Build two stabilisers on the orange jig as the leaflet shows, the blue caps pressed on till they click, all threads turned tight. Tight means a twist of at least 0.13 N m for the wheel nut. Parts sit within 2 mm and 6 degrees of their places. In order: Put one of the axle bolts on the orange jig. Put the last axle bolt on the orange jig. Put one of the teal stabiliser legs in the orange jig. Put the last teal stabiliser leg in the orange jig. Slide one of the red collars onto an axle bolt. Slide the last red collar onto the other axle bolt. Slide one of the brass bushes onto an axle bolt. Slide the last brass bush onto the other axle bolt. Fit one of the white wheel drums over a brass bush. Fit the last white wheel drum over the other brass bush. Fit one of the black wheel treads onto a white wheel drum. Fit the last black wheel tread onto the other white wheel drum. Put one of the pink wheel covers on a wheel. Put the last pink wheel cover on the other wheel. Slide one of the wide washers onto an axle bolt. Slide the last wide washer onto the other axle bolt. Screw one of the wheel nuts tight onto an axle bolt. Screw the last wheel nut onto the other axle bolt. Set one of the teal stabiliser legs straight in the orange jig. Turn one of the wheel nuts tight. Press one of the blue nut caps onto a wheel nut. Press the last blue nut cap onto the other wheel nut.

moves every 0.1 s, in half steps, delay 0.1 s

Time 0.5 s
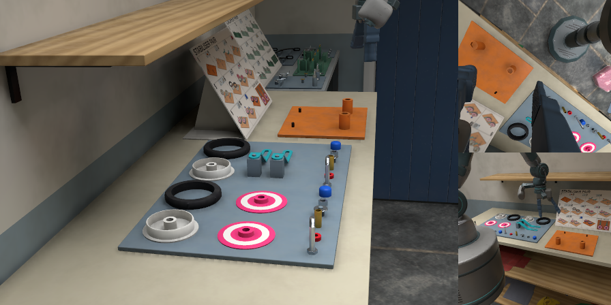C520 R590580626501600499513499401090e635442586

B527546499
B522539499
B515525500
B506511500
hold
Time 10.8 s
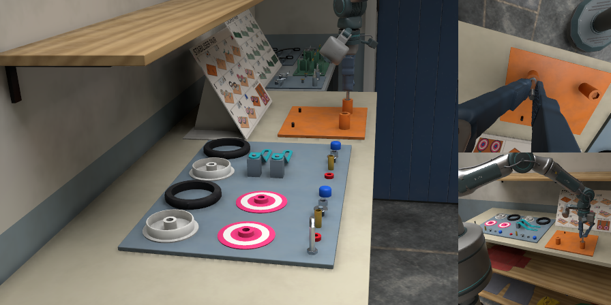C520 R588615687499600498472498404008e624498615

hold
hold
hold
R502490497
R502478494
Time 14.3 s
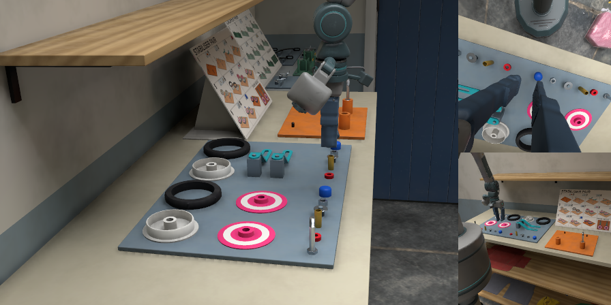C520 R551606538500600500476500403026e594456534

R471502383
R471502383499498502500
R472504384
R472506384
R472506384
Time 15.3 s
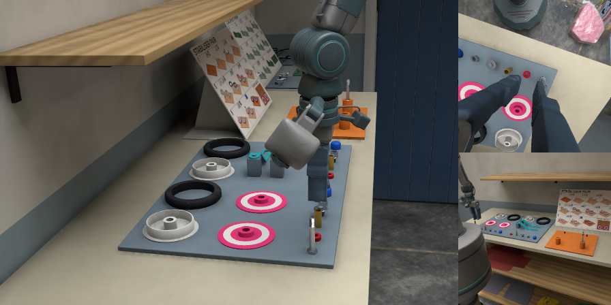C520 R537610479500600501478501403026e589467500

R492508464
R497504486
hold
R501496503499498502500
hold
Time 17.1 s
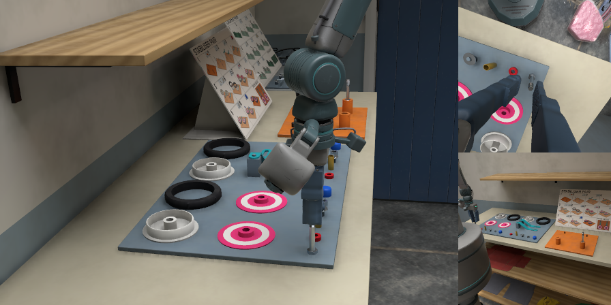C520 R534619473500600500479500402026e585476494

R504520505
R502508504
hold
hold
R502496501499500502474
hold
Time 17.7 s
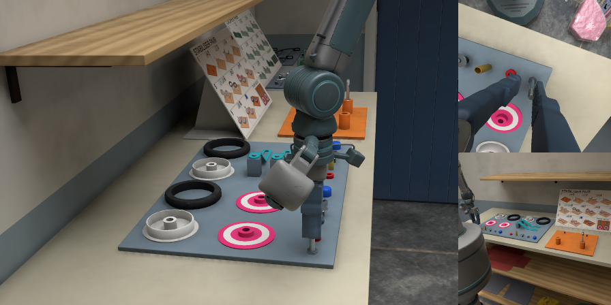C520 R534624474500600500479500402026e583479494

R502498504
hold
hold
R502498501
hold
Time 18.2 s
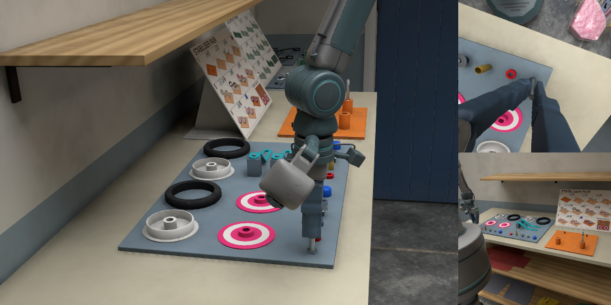C520 R534624474499600500479500402008e583479494

hold
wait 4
R505476510
R508454524
R517442559
R526448588
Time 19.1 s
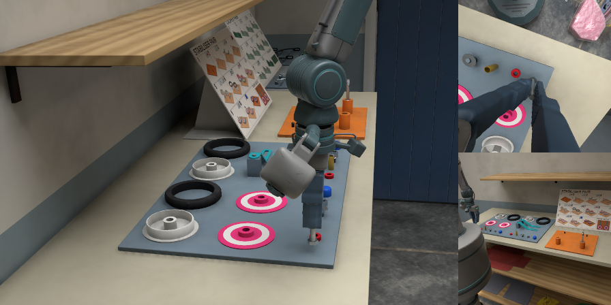C520 R535620476499600500479500402008e584476496

R529458609
R530466612
R532476613
R533478614
R532482616
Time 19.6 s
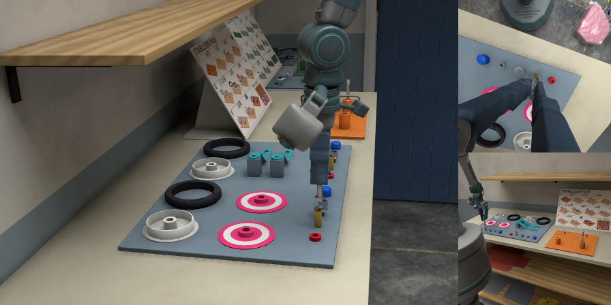C520 R542610503499600499479499402008e589463511

R532484616
R532486616
R533486614
R533488614
R533490614
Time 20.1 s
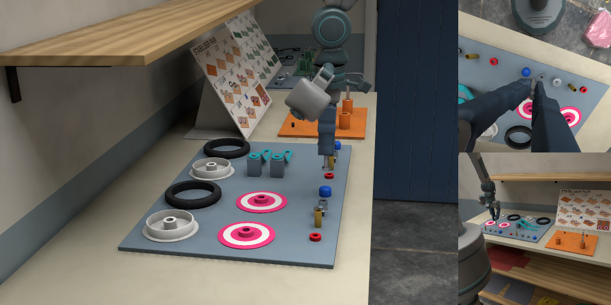C520 R549607532499600499479499402008e593457529

R530492615
R530492615
R532494616
R533494614
R533496614
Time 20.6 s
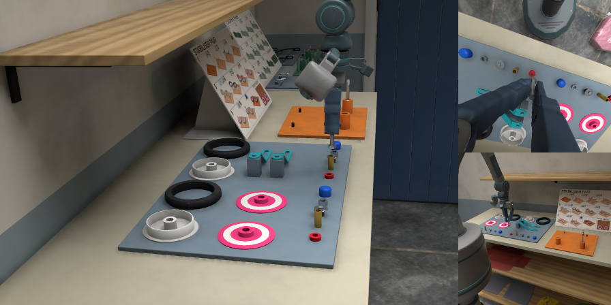C520 R556606558499600498479498402008e597455547

R532496613
R532498613
R530498615
R532498616
R532498616
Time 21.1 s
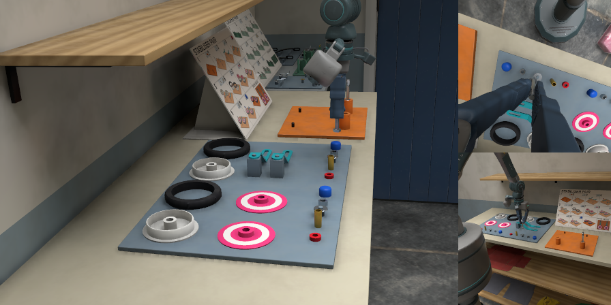C520 R564605589499600498479498402008e603457565

R532500613
R532502613
R532504613
R532504613
R532506613500502500500
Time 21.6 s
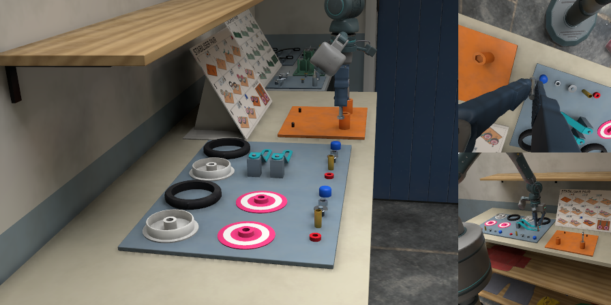C520 R571606618499600498479498402008e610461581

R533508612
R531510606502500501500
R526514596
R521516571
R515518548
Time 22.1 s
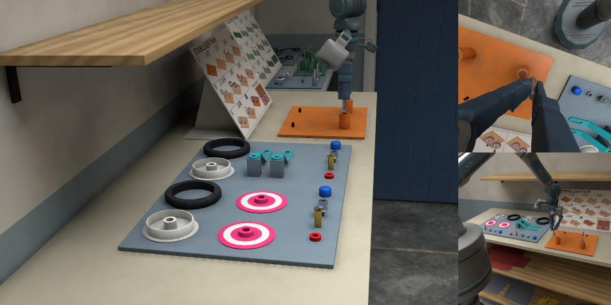C520 R578610645498600498478497402008e616471595

R509510523
hold
hold
hold
hold
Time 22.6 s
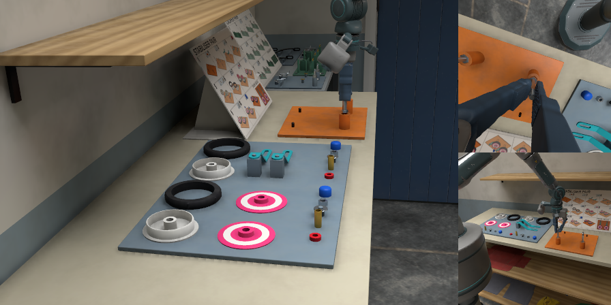C520 R579612649498600498478498402008e616475599

hold
hold
R500496496
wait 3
R504502498500498500500
R504506498
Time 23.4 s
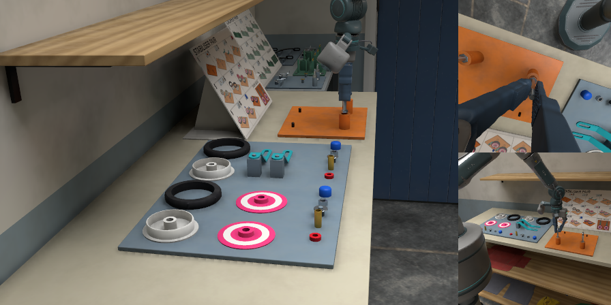C520 R579612649498600498478498402008e616475599

R503510499500498500500
R501508498
hold
R502500497
hold
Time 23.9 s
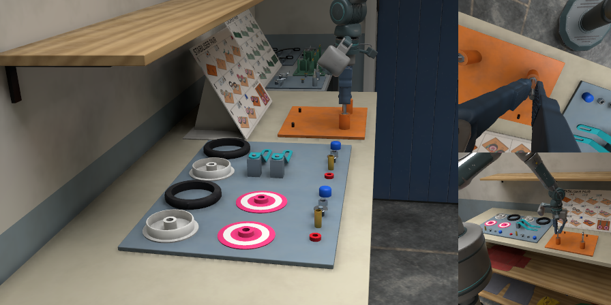C520 R579614649498600498480498402008e616476600

hold
R503496499500500500518
hold
hold
R502498497
hold
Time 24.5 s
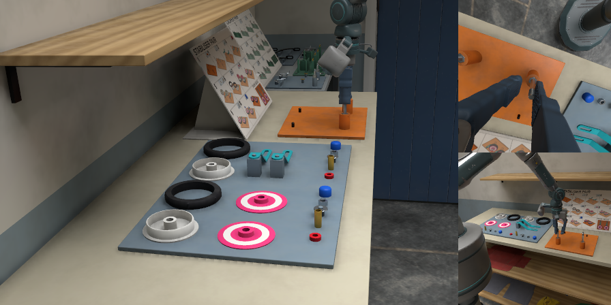C520 R579614649498600498480498402026e616476600

hold
R501490498
R500478496
R494460487500504500500
R486444474500512500500
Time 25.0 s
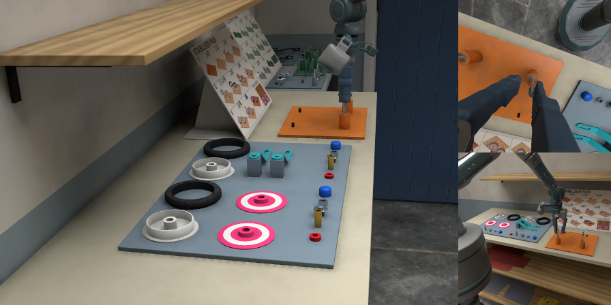C520 R579612648498600498479498402026e616475599

R466446454500528500512
R447468428500546500500
R432490411500556500500
R428500406500560500500
R428502406498562499500
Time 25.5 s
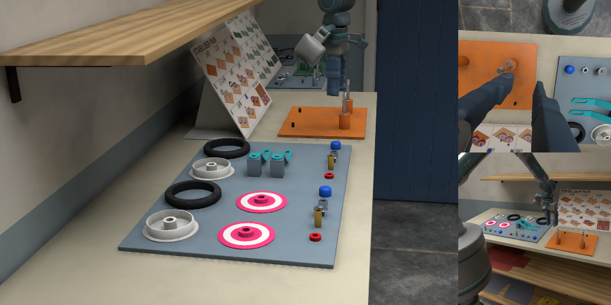C520 R567604633499600500449499414038e612467589

R429506404497562501500
R428508406499562502500
R429510404499562502500
R428510406499562502500
R428512406499560502500
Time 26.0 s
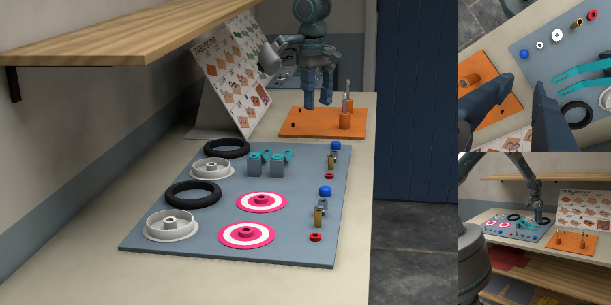C520 R551607612499600500414499448038e600468576

R429516407499560502500
R429520407499560502500
R433524409497558501500
R436528415499554502500
R449530431499544502500
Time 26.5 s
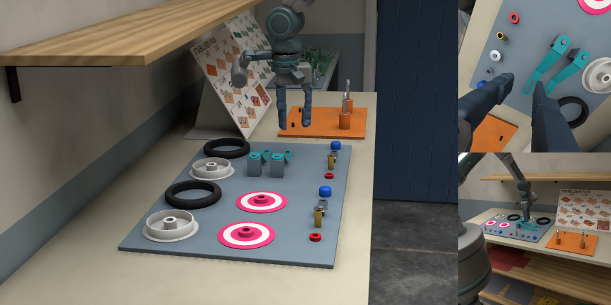C520 R531612587500600499400500503038e588473564

R467530452499532502500
R483522475499518502500
R495510490
R499500497
hold
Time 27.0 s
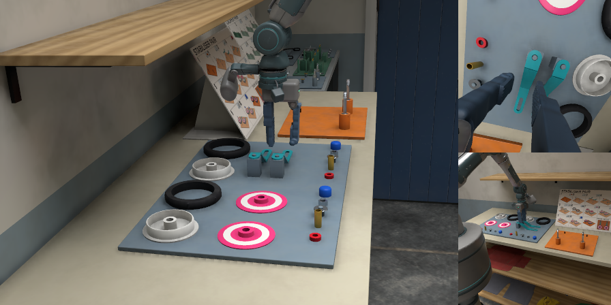C520 R524618578500600500403500522038e582479558

R501496498500500500500
hold
hold
R503516499503500499500
R506534499
R506546499
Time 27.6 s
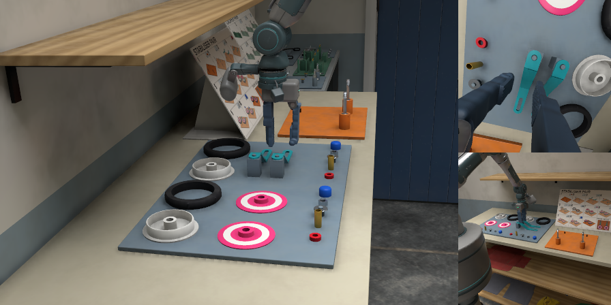C520 R524619578500600500403500522038e581480558

R504540498
R506528499
R507518497
R507506497
hold
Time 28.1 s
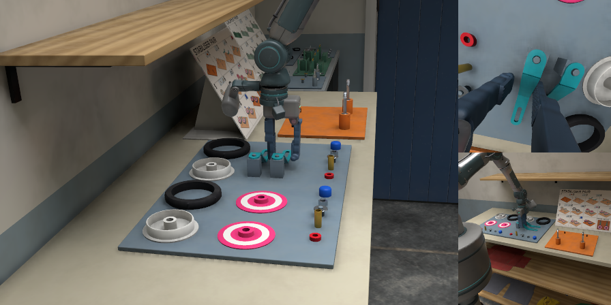C520 R525629578500600501403500522038e578486559

hold
hold
R503496499500500500462
hold
hold
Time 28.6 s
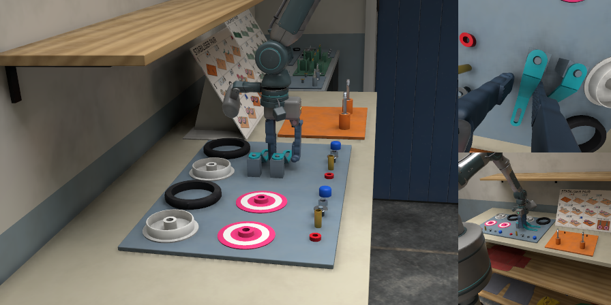C520 R525629578500600501403500522038e578486559

hold
hold
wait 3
R501476498
R503456502502498501500
R513448520502490501500
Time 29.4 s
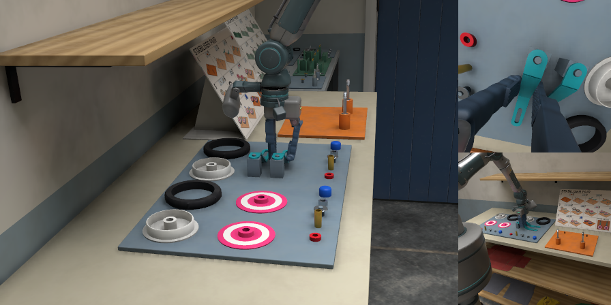C520 R525628578500600500403500523025e578486559

R526458545501480498500
R536466573499470497500
R544470590498464499500
R549472598500460500500
R550476599500460500500
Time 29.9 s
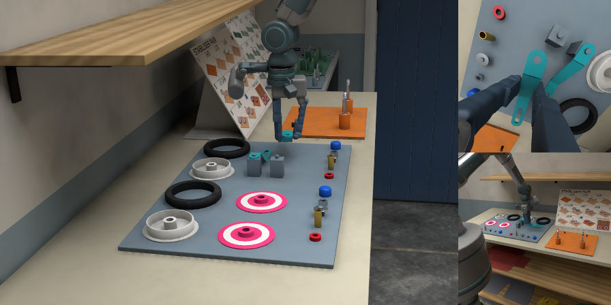C520 R531618591500600500400500503025e585479566

R549478598501458498500
R549478598501458498500
R549478598503458499500
R549480598502460501500
R549482598500460500500
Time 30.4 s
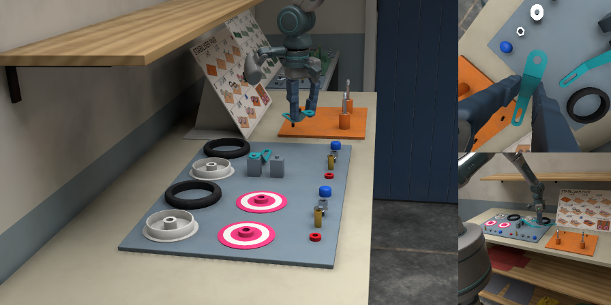C520 R543614616500600500405500468025e594477580

R549482598501460498500
R549482601501458498500
R550484599502458501500
R550486599500460500500
R549486598503460499500
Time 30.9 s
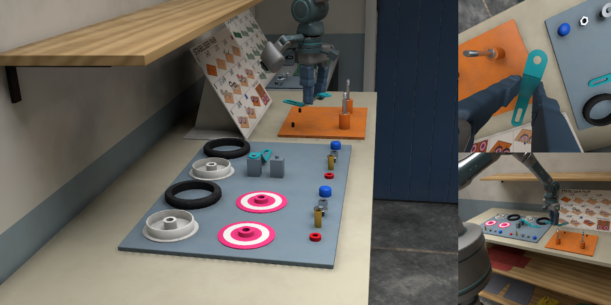C520 R554610642500600499423499436025e603480592

R549488598503458499500
R549490598502458501500
R550490599500460500500
R549494598501460498500
R548498595503460499500
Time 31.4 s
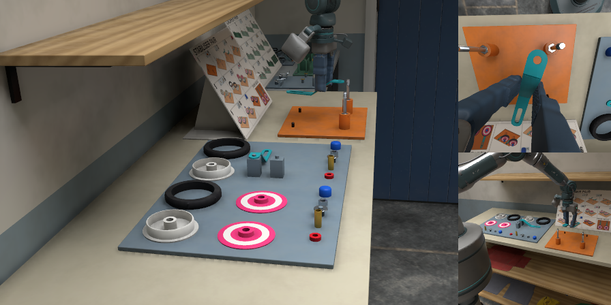C520 R566608667499600498450498413025e612488604

R543504588503464499500
R535510568502472501500
R524514544502482501500
R513510520502490501500
hold
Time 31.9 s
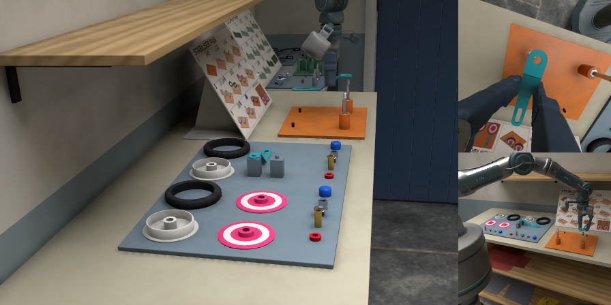C520 R574610686499600498475498403025e617502614

hold
hold
hold
R501502498
R501506498
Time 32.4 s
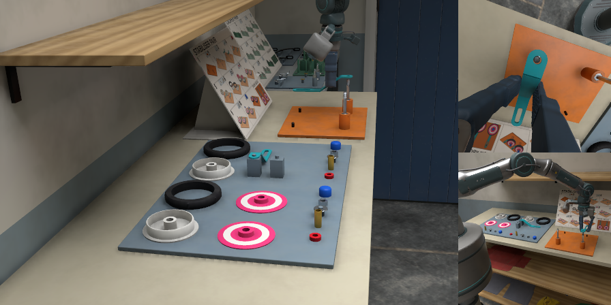C520 R575611688499600499477499403025e618503614

R501508498
R501506498
R504504498
hold
hold
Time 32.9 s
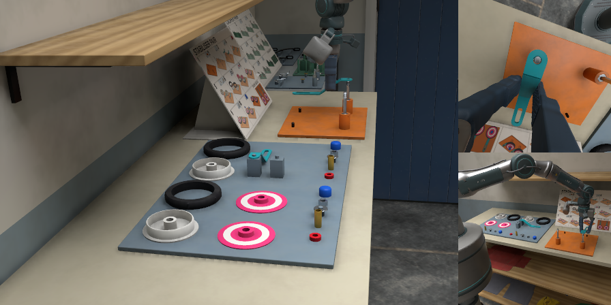C520 R575614688499600499477499403025e617505614

hold
R502514497
R502534497
R502548497
R503546499
R503544499
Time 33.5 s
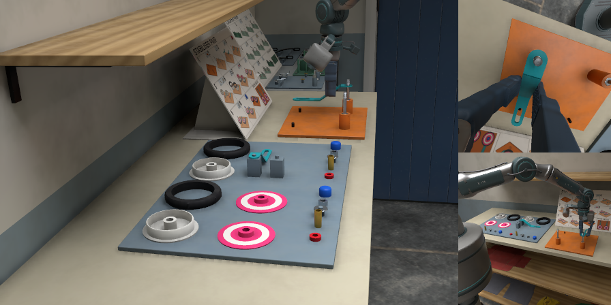C520 R575620688499600499477498403025e617509615

R503536499
R502522497
R502510497
hold
R501498498500500500513
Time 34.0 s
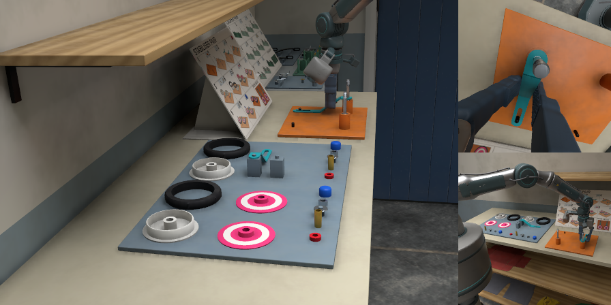C520 R575629688499600499477499403025e616516616

R502496497
hold
hold
hold
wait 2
R500482496
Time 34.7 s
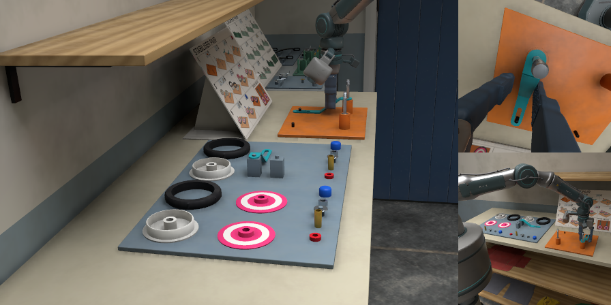C520 R575629688499600499477499403038e616516616

R498466492502502501500
R489446476502508501500
R477442454500518500500
R460452429498528499500
R449470410498536499500
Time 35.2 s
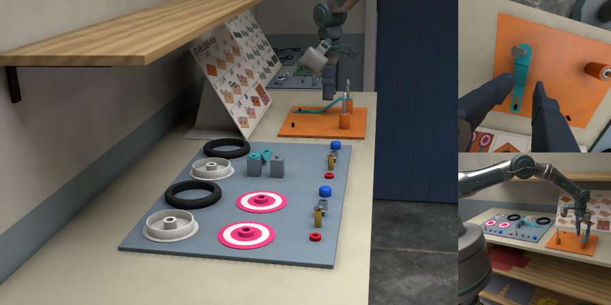C520 R571619682499600500469499405038e615506613

R443484401500540500500
R441486400500542500500
R443488401500542500500
R443490401499540502500
R443492401499540502500
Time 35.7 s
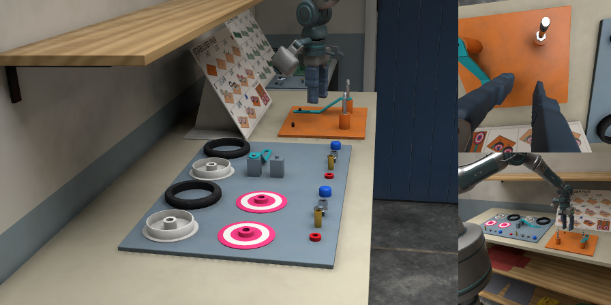C520 R557616658500600500438500421038e606492602

R443492401499540502500
R441494400500542500500
R443494401500542500500
R444496399499542502500
R443494401499540502500
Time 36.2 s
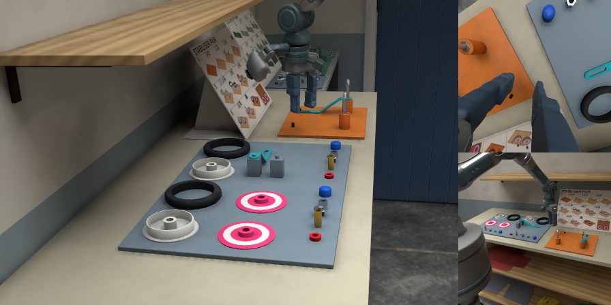C520 R542615633500600501415501448038e596485589

R443496401499540502500
R443498401499540502500
R444498402499542502500
R441498403500542500500
R441500403500540500500
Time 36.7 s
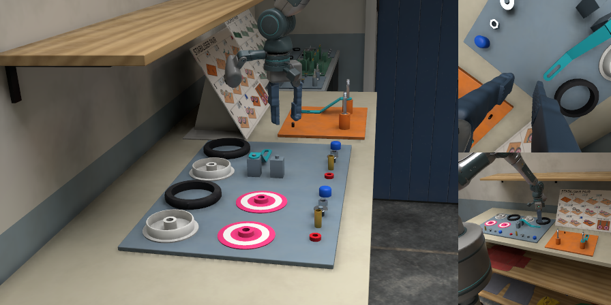C520 R528615609500600501402500482038e588483575

R443502401499540502500
R445506405499540502500
R449506413499536502500
R461510432501528503500
R474512452501520503500
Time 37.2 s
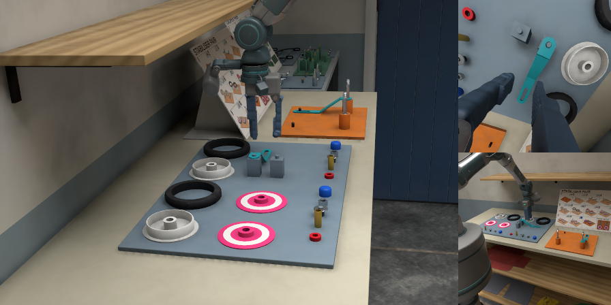C520 R515617588501600501401501512038e579486562

R489508476
R497502491
R501496498500500500500
hold
hold
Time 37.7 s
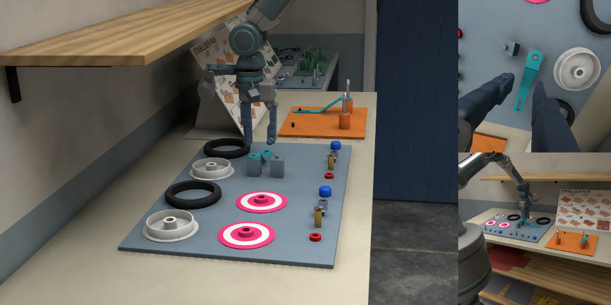C520 R511619582500600501402500521038e577488558

R503516499
R504534500499502502500
R506544499
R504538498
R505528496500500500500
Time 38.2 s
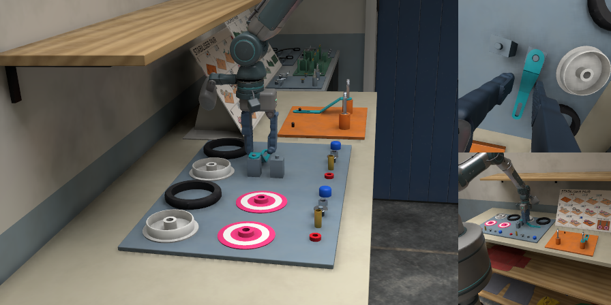C520 R511625582500600501402500522038e576492559

R507518497
hold
hold
hold
R504496498500500500462
hold
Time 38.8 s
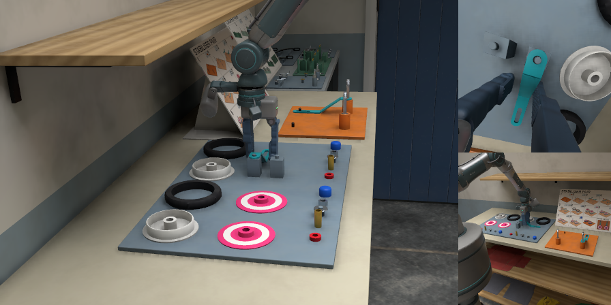C520 R512629581500600501402500522038e575495560

hold
hold
hold
hold
R501498498
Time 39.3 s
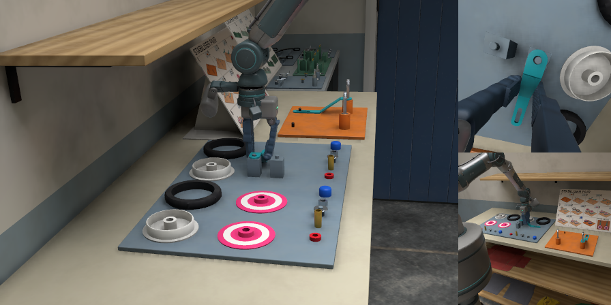C520 R512629581501600500403500522025e575495560

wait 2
R501476498
R503456502502498501500
R516448515502490501500
R532458532500478500500
R541466548498468499500
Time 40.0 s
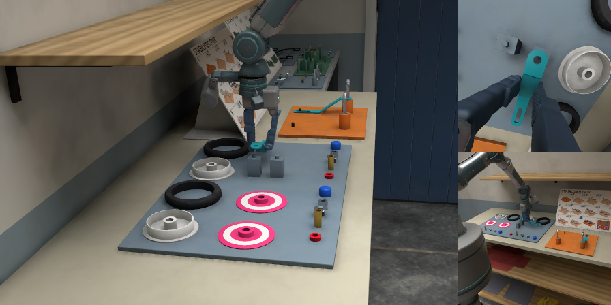C520 R514622583500600501402500518025e577490560

R547472556499464497500
R551476557501462498500
R553478558501460498500
R553480558501460498500
R552482560500460500500
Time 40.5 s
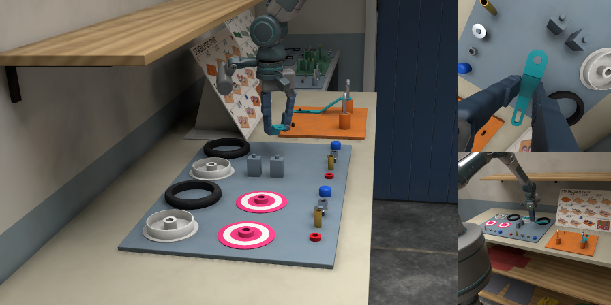C520 R525616598500600500401500485025e583483567

R550482559500460500500
R550482559501460498500
R550484559501462498500
R550484559501462498500
R550486559500460500500
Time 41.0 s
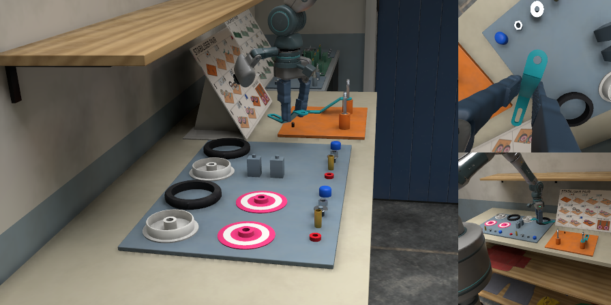C520 R537613613500600500412500452025e591479576

R550486559500460500500
R552488560500460500500
R552486560501462498500
R553488558503460499500
R550488559503460499500
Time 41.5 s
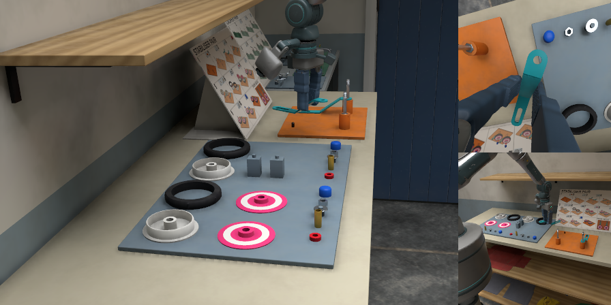C520 R549611628500600500434500425025e599477585

R551490557501460498500
R550492559500462500500
R550496559500462500500
R549496558502462501500
R542502549503468499500
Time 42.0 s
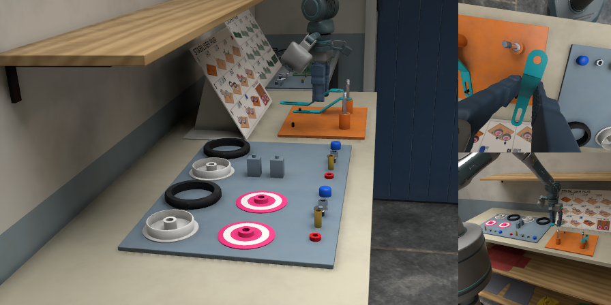C520 R560610642499600499460499408025e606477593

R532506535501476498500
R518506516501486498500
R507500504
hold
hold
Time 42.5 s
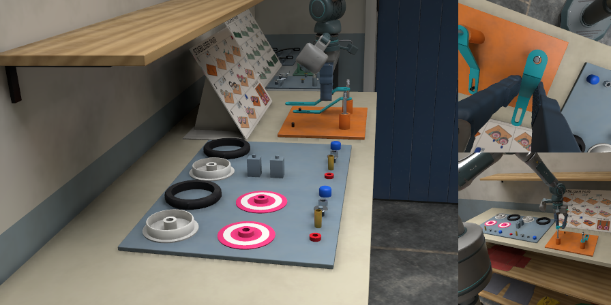C520 R566611650500600500478500403025e609479597

hold
R503502499499500502500
R503508499
R503510499
R503508499
hold
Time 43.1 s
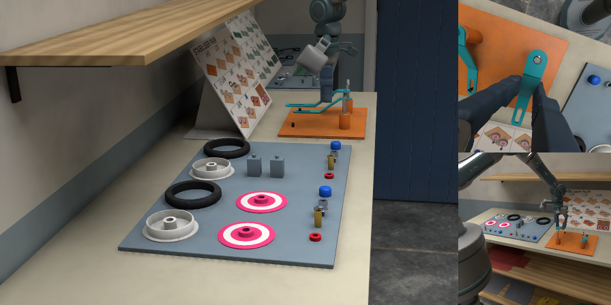C520 R566613650499600499477499403025e609480598

hold
hold
R501514498
R501534498
R501550498
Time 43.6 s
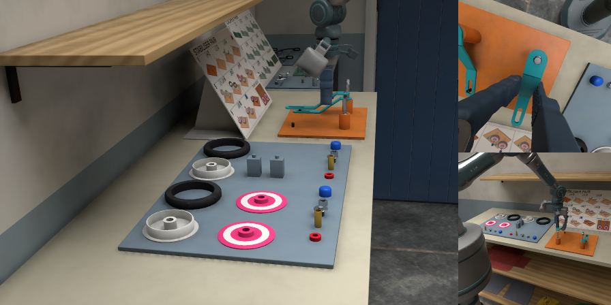C520 R566616650500600499477499403025e609481598

R503548499
R504544498
R504536498
R501522498
R501510498
